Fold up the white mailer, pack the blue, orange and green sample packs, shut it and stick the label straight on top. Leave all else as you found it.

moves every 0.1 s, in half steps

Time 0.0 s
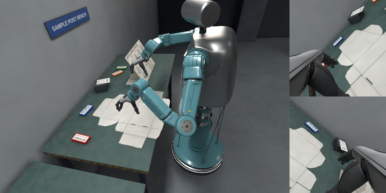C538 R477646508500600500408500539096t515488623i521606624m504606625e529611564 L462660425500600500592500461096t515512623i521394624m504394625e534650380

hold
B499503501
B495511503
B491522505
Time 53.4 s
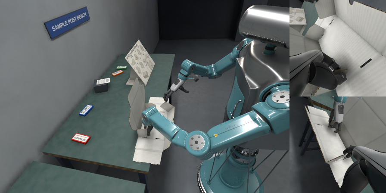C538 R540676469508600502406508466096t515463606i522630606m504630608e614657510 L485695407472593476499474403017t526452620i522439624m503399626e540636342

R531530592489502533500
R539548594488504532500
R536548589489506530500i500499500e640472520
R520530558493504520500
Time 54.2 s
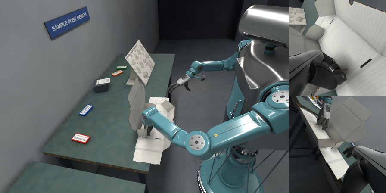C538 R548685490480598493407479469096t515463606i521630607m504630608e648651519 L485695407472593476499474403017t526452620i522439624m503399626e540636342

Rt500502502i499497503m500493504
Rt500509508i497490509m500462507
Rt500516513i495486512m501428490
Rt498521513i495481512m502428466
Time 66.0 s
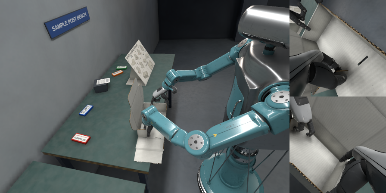C538 R509681457508600498401508506067t516492623i515606623m507543573e588651496 L485695406473592472499471404024t526455622i523436625m501395625e540636342

R487478478507456504500 L505476497t492546504i497468502m505558467
R483492477506452508500t500498500e488480511 L507454498t492547501i496470500m504546461
R482500476506450508500 L511440497t494533497i495478496m503520468
R480498477505450507500 L514434494t497517497i496489497m501507486
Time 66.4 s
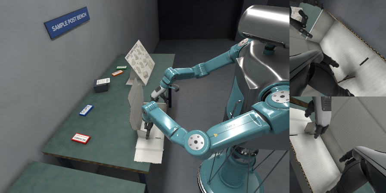C538 R506678453503600506404504473071t515488623i515606623m506543574e585647498 L487686405474592471499470405059t518502626i519402627m506453587e538633339

R480498477503450508500 L513426488t498509498i497493498m500503490
R482498476503450508500 L513426485501496499500i498494498m500502492
R482498476505448510500 L512446484505486497500t499502499
R482500476505448510500 L509470484510476495500m500500497
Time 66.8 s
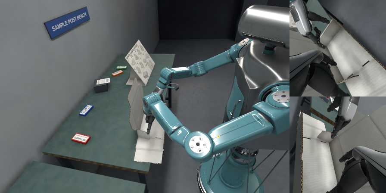C538 R502677448495600509418501443072t516488623i515606623m506543574e581643497 L489673403474592471501471404070t516511624i516395624m506457577e537628334

R480500477505450510500 L508490485514468494500
R480500480506450508500 L506500484515462495500t500501500
R482502481506452508500 L506504484517460493500
R482512484505456507500 L506504484517460493500
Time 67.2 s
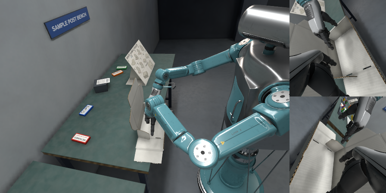C538 R497677443484598509448500415072t516488623i515606623m506543574e577639494 L492671399486596477527481406072t515512623i516395624m506456575e540630328

R484538494502470504500 L506504484517460493500e515510468
R486564506500486503500 L505504486518458495500
R490580515501496501500 L506506484518458495500
R491580516 L507504483517460493500
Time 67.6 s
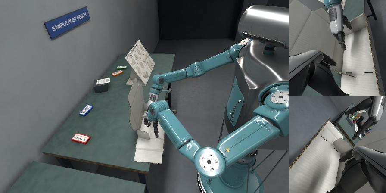C538 R494688444481598508460500408072t516488623i515606623m506543574e576641490 L493672396496599487554491416072t515512623i516395624m506456575e544633321

R495564512 L507504483515460495500
R499546510 L505506483515460495500
R500536508 L506504484518460495500
R502530507 L507504483518460495500
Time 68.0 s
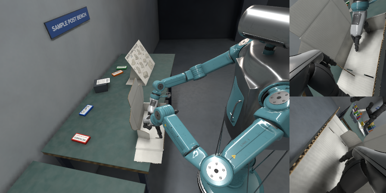C538 R493699446481598508460500408072t516487623i515606623m506543574e576644487 L495672393502600499576498435072t515512623i516395624m506456575e548637316

R500520506 L507504483517460493500
L506506484517460493500
Rt500502501 L505508486517460493500
R502520507i501500500 L506508484517460493500
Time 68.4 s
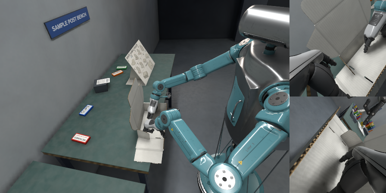C538 R493699446480598508460500408073t515486622i515606623m506543574e576644486 L497673390505599513592501460072t515512623i516395624m506456575e553640312

L506506484517460493500
Rt499503501 L505506486515464495500
L502504491508478497500
Rt500503501i502499500
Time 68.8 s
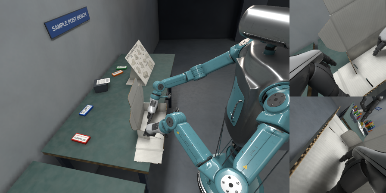C538 R493699446480598508460500408073t515487623i515606623m506543574e576644486 L498674387504597524599500483072t515512623i516395624m506456575e557644310

Rt500503501i502497501
Ri502495502
Rt499504501i501493502
Ri501491503 L497506500
Ri501490503 L496536502
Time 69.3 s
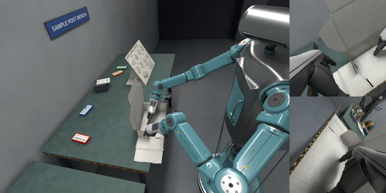C538 R493699446480598508460499408073t515486622i515605623m506543574e576644486 L498674387504597524599500484072t515512623i516395624m506456575e557644310

Ri501488504 L496570502
Rt499506502i501487504 L490582505e515522508
Ri501486503 L481574510e507518517
Rt500507502 L466546523e491514535
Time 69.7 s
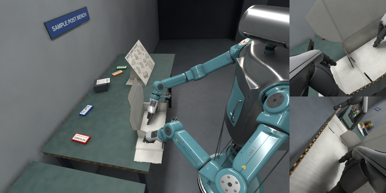C538 R493699445480598507460498408072t515486622i515603624m506543574e576644486 L496690389504597524599500484072t515512623i516395624m506456575e560648312

Rt500507502i502487503 L455522535e476508548
Rt500508502 L465508552
L487506566
Rt500509503 L503506572
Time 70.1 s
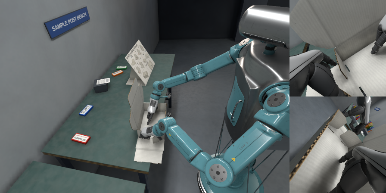C538 R493699445480598507460498408072t515486622i515603624m506543574e576644486 L490692400504597524599500483072t514513623i516395624m506456575e555650323

L507504570
Rt500510503 L511502566
L514502563t504500500
L517500550
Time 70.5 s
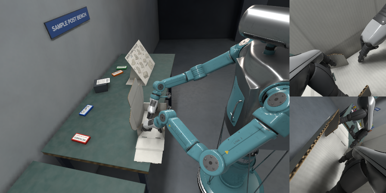C538 R493699446480598507460498408071t515487623i516603625m506543574e576644486 L493692413504597524599500484069t514510623i515396624m506456575e553652334

L517500526t505502500i501498500
Rt499510502 L499500480
L478498438i501498499e500486449
L472496408t501503499e504480426
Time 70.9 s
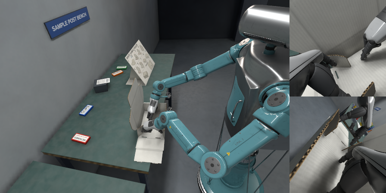C538 R493699446480598507460499408071t515487623i516602625m506543574e576644486 L492692406504597524599500484070t518512623i516397625m506456575e554652331

L483494399500500503500t500502499i500496499e515482417
L513502404496500513500t498501500i500497499e539492411
Rt499509502 L546512415493500523500
Rt499507501 L568522424492502530500t498499500
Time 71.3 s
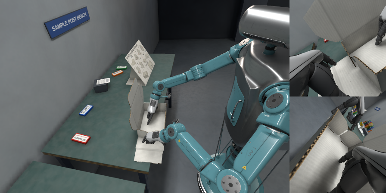C538 R493699446480598507460499408071t515487622i516602625m506543574e576644486 L497692387492597521598512484073t516513623i516394624m506456575e562650313

Rt499506501 L579528429491504535500
L584528430489504536500
L584528430491502537500
L578532436492500536500e595488445
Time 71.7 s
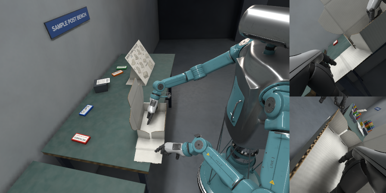C538 R493699446480598508460499408070t515488623i516602625m506543574e576644486 L514698371466593515591536480072t515512623i516394624m506456575e582650296

L569536446493498534500
L548544467496494531500
Rt500505500i501488502 L525556487499490531500
L507564504502486528500
